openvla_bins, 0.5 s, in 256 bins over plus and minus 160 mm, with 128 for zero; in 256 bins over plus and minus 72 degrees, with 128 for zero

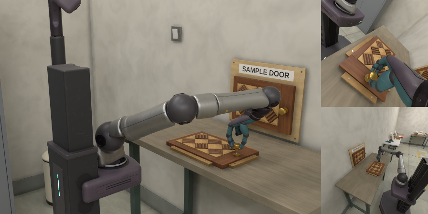R 301 147 1433, 0 97 25, -73 -17 66, 22, tips 15 28 124, 24 65 125, 6 65 125, -10 43 56, -22 42 51. Base. Camera 1377, 0 -97 -26

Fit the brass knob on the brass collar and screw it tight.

128 134 130 128 128 127 19 128 127 129 127 129 128 128 129 128 128 128 128 128 128 128 128 128 128
